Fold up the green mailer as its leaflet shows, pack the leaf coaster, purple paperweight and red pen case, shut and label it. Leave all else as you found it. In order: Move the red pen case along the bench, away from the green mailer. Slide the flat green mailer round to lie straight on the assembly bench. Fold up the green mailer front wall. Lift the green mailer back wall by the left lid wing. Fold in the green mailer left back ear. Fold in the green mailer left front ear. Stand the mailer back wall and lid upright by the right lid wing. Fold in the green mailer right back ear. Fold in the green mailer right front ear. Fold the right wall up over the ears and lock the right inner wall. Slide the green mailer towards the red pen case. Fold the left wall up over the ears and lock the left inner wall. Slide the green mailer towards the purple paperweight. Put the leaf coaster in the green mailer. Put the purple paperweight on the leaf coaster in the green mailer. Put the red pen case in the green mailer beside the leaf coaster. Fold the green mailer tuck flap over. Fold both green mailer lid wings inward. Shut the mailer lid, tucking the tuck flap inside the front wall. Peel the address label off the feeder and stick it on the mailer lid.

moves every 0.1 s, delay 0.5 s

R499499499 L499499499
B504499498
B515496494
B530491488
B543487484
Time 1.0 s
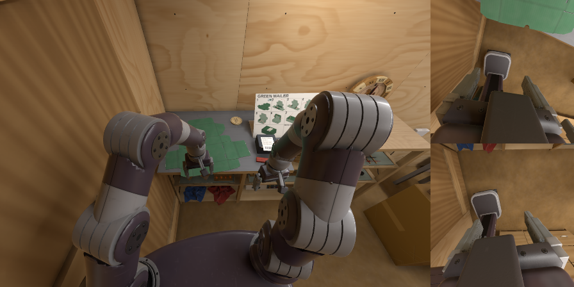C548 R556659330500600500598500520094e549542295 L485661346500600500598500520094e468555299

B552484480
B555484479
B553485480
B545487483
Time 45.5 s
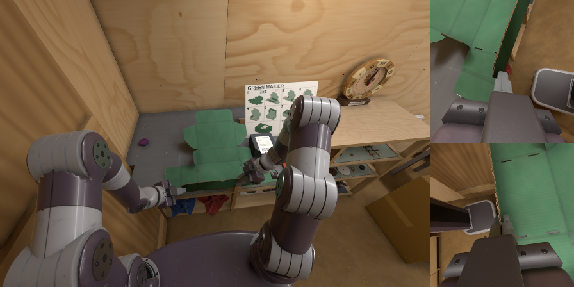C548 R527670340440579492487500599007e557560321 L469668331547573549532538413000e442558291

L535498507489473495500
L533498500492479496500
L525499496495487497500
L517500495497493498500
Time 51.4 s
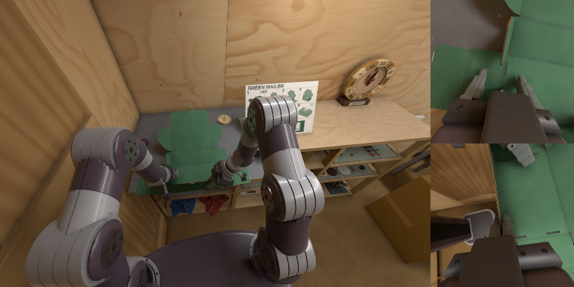C548 R494670337441580492487501599007e533559320 L447676355493584554599500512067e451562299

R500498499500500502517
L500503499
hold
L499504498
R503494500
R508485500
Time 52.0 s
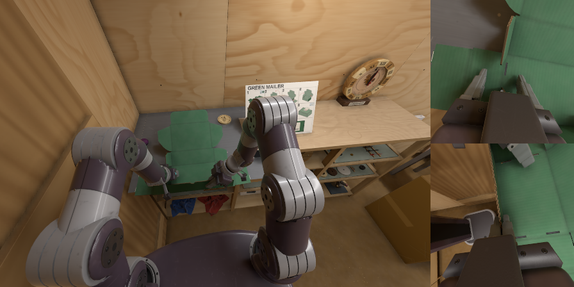C548 R494670337440580492487501599009e533559320 L447676355494584554599500512067e451563299

R513476501
R518469502
R520468506503497500503
R519471511508494500500
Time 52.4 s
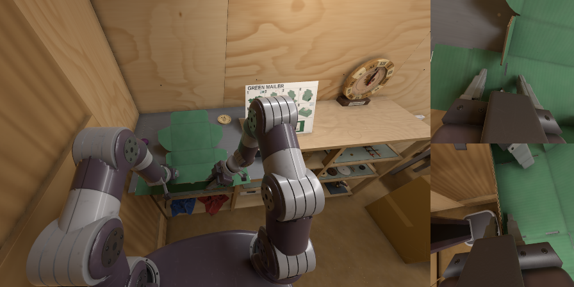C548 R494670337439579491487501599024e534559320 L447676355493584553599500512067e450563299

R517479520514490501505
R515487529522485503500
R513492535528480503506
R513495537531479503500
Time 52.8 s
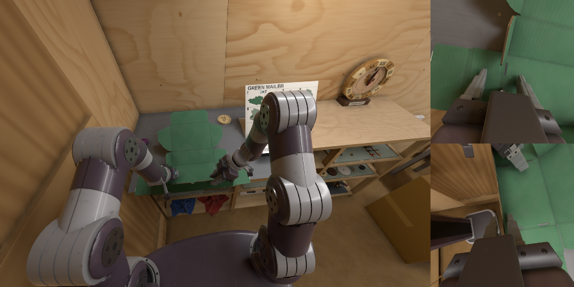C548 R500659338439579492487500599024e538553315 L446676355493584553599500513067e450563300

R512495538532478504506
R512495538532478504500
R511495538532479503506
R509496537532479504500
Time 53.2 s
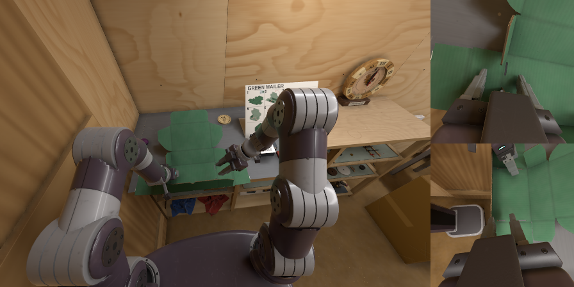C548 R507652348437578501470475592038e543548311 L446676355493584553599500513067e450563300

R506499535532479504503
R502502535532480504500
R499505534532480504503
R498506533532479504500
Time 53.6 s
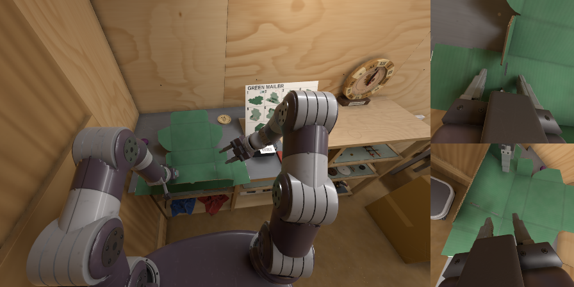C548 R512650364431571513448438559050e548553315 L446676355493584553599500513067e450563300

R497507532531479504503
R496507532530480504500
R493509529526484503500
R491512526519488502500
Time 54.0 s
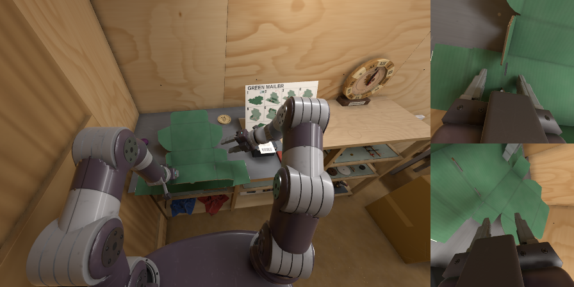C548 R514650379422559520442419508056e553561323 L446676355493584553599500512067e450563299

R490512521511493501500
R491510515505498501500
R493506508
hold
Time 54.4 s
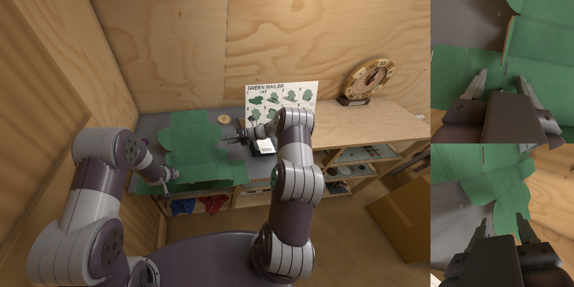C549 R512654394412545517453426453059e556580335 L446676355494584553599500512067e450563299

hold
R498500499500500500500
hold
R499499499
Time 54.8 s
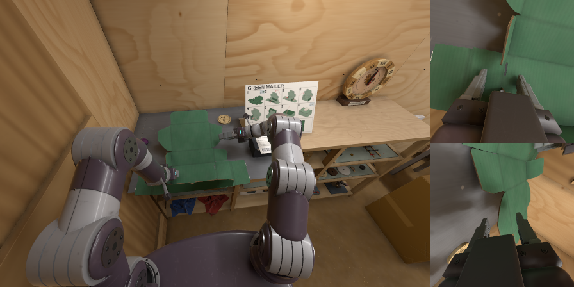C549 R510658401411542516457430442059e555588340 L446676355493584553599500512067e450563299

hold
hold
hold
hold
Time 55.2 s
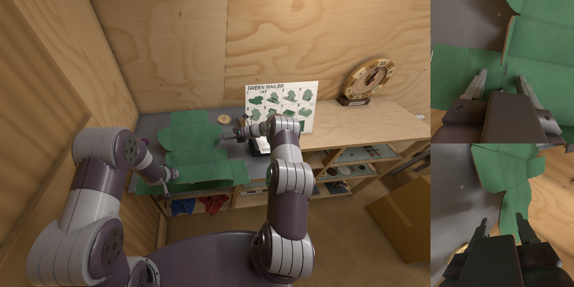C548 R509658401410542516457430443059e554589340 L446676355493584553599500512067e450563299

R491499498
R483500496
R478501495
R477501495
R480501497
R486500497501500500460
R493499498501500500460
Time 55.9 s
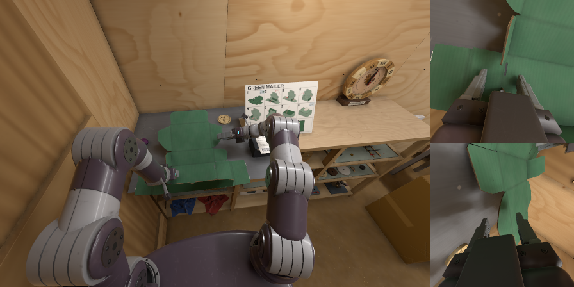C548 R507658401410541516457430443059e554589340 L446676355493584553599500512067e450563299

R498499498500500500460
R499499499500500500472
hold
hold
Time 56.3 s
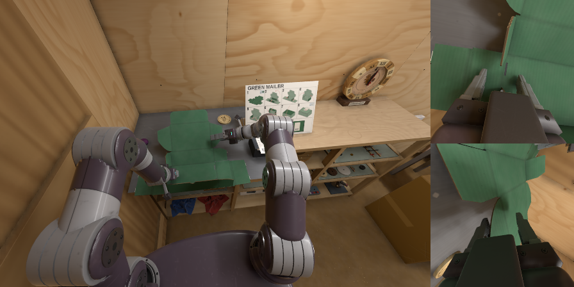C548 R499659400411542516457430443059e549588340 L446676355493584553599500513067e450563299

R500498499501500500500
R501494495506500500500
R501489490512501501500
R501485485517500502500
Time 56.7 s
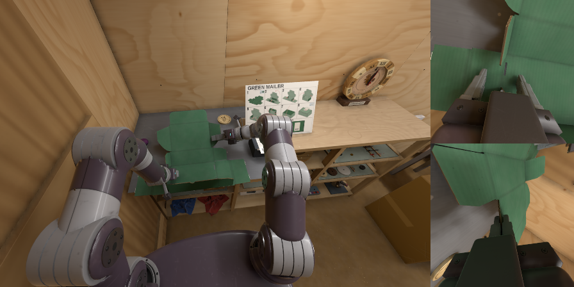C548 R497659399410541516457430442006e548588340 L446676355493584553599500513067e450563299

R501484481520500503500
R501485479522500503500
R501486477523500503500
R501488476523499503500
R501490475523499503500 L500503499
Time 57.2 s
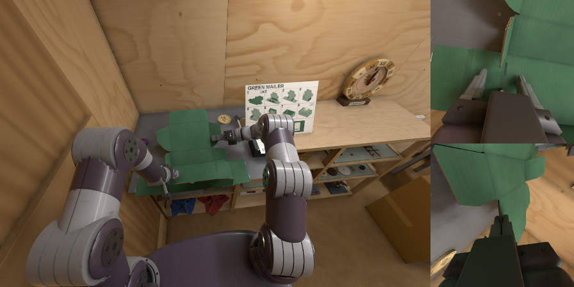C548 R498656397410538522458438434006e548583337 L446676355494584553599500512067e450563299

R501492474522499503500
R501493474522499503500
R501496474521499503500
R500497477519499503500
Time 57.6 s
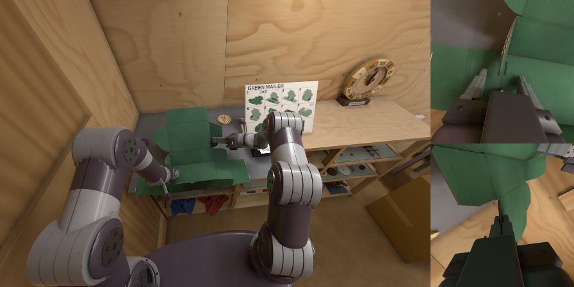C548 R499651390409527532459457419006e549579332 L446676355494584553599500512067e450563299

R500499482514499502500e503508504 L500504499e501504501
R499499487509498502500e502508500 Le501503503
R498500492504498501500e500507498 L500504499501500501500
Re499503498
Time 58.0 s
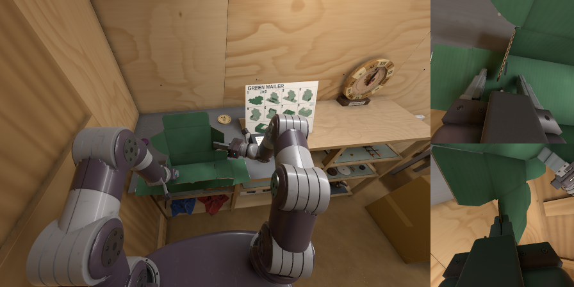C548 R501648380409512539460485410006e551578329 L447676355494584553599500512067e450563299

L499503499
hold
R497500498499499501500 L499503499501499501484
hold
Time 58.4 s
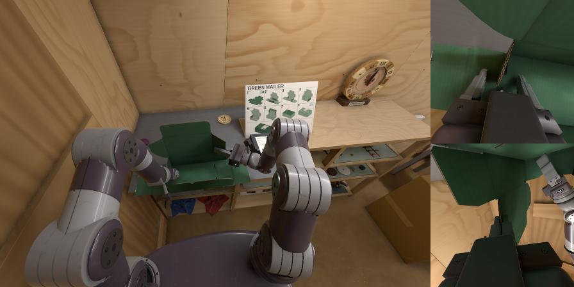C548 R502647372408501540460505408006e553582328 L447676355494584553599499512067e450563299

R498500498 L499503499502499500466
R499499498498499500500
R499499499 L499503499501499501496
L499503499501500501500
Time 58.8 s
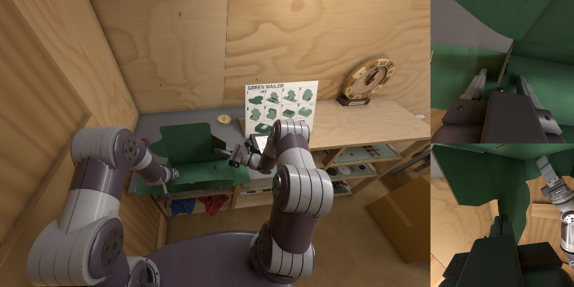C548 R502647372408500540460506408006e553582327 L446676355494584553599500511067e450562299

R499500499
R499500499499500501500 L499503499501500500480
hold
hold
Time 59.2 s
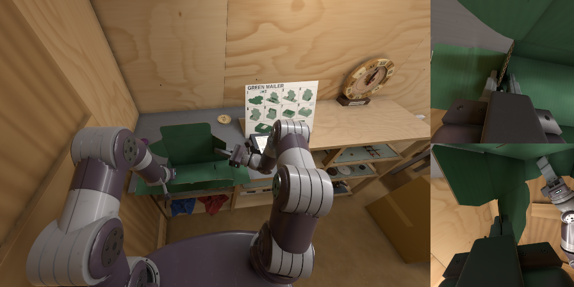C548 R502647372408501540460505408006e553582327 L446676355494584554599499512025e450562299

hold
hold
hold
R498498502495499500500
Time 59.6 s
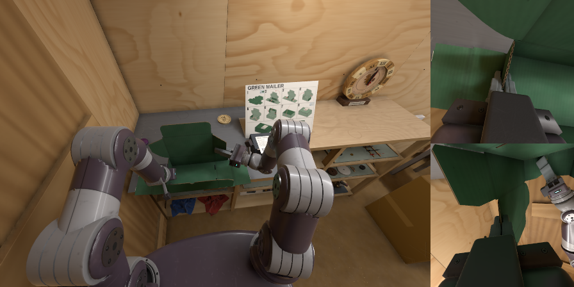C548 R502647372408501539461504408006e553582328 L447676355494585553599500511007e450562299

R497498504489498499500
R496498505486498499500
R495499505485499499500
R495499504487499499500
R496499502490500500524 L499503499502499501500
hold
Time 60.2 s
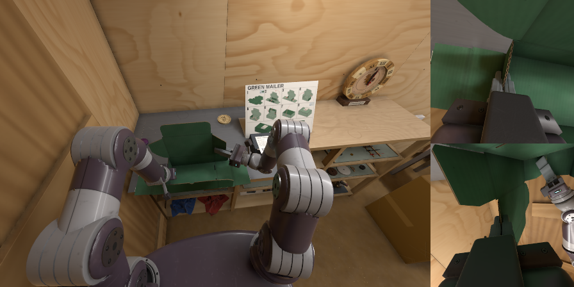C548 R502647372408502539461501408006e553581328 L447676355494585553599500511007e450562299

R499499499498500500500
hold
R501499500
R508497503501499497500
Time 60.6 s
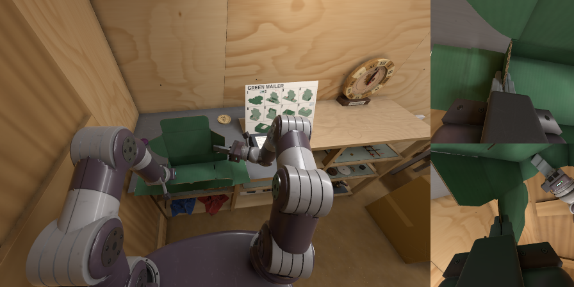C548 R500647375407512534464484408011e551577327 L446676355495585553599499511007e450562299

R516495507501499494500
R522495512500499489500
R524496517497498484500
R524499519493497480500
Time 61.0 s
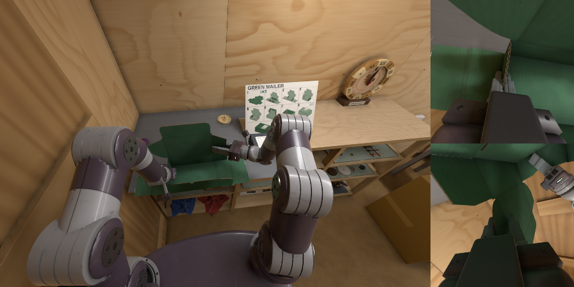C548 R500647375407513534464480409030e551576327 L447676355493585553599500512007e450562299

R524503518488498478490
R521507515483503482500 L499503499
R516511512478508489480
R509517509473514497500
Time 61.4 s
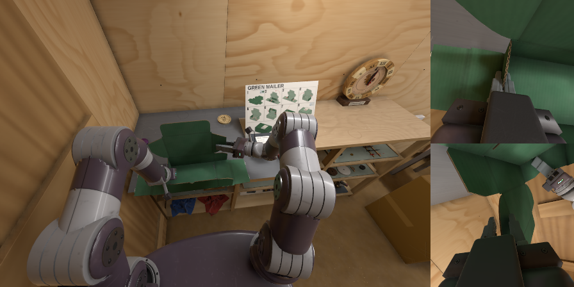C548 R506646378408521533464484408031e554574326 L447676355493585553599500512007e451562299

R503521509470519502500
R498522506469522504500
R495521502469522505500
R491521495469522505500
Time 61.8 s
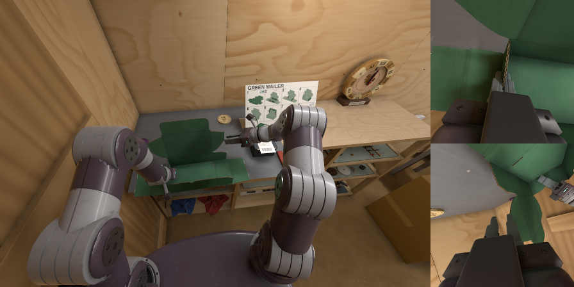C548 R517647387418552525458477412007e555568326 L447676355493585553599500512007e450562299

R489520490469522505500
R488520488470521504500
R488518487473519504500
R490514490479515503500
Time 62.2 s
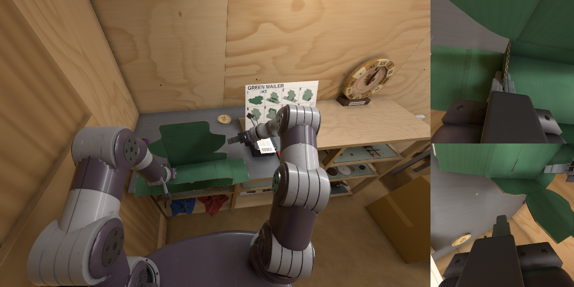C548 R518656390423560521440443443000e555573331 L447676354493585553599500512007e450562299

R493508493486509502500
R496504496493504501500
hold
hold
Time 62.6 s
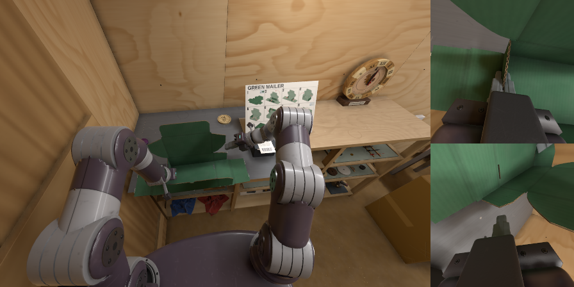C548 R514665386424563516435424493000e552576333 L447676355493585553599500512007e450562299

hold
R501498494500499500500
R502497488500498500500
R501498476
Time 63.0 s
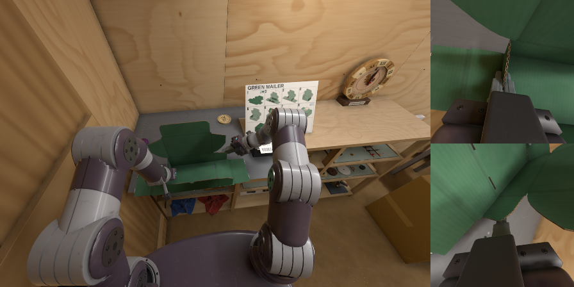C548 R511669384424564514438423514000e551577334 L447676355493585553599500512007e451562299

R498499466500498500500
R489499463
R479500464
R468500473
R462499485
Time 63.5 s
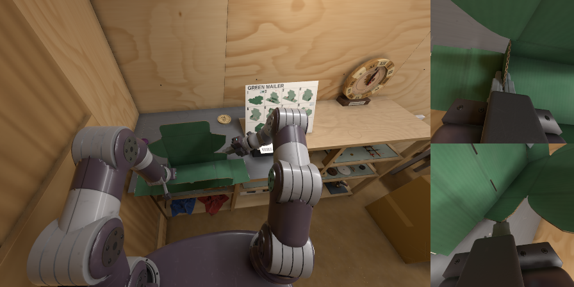C548 R512668381424564513437423513000e552575332 L447676355493585553599500512007e450562299

R461499498
R464498508
R472498512
R483499511
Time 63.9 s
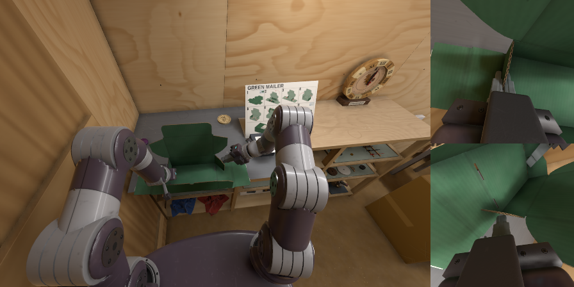C548 R508668368424564513437423512000e549570328 L447676355494584553599500511007e450562299

R493499506
R499499501
R509499493
R521500487
